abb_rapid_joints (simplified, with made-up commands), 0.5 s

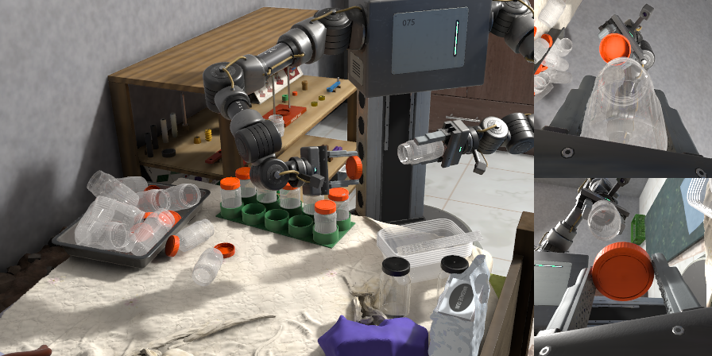R joints 69 63 -83 81 -56 74 -91, 467 -325 257, -18 97 -14, 39 -6 -92, 55. L joints 57 20 -90 110 6 -8 164, 443 -154 268, 17 -98 0, 31 5 95, 53. Torso joints 497. Base. Camera 1811 -758 923, -89 15 -44, 19 98 -5
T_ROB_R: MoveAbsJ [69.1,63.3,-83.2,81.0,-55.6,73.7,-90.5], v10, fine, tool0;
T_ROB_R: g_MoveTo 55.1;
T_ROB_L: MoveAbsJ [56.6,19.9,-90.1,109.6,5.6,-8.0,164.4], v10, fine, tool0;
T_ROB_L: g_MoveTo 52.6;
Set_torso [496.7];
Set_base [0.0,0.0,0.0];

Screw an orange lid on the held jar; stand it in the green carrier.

T_ROB_R: MoveAbsJ [58.3,62.8,-73.7,86.9,-38.2,72.9,-103.3], v100, fine, tool0;
T_ROB_R: g_MoveTo 45.6;
T_ROB_L: MoveAbsJ [56.5,17.8,-89.8,107.7,5.3,-8.2,164.4], v30, fine, tool0;
T_ROB_L: g_MoveTo 43.8;
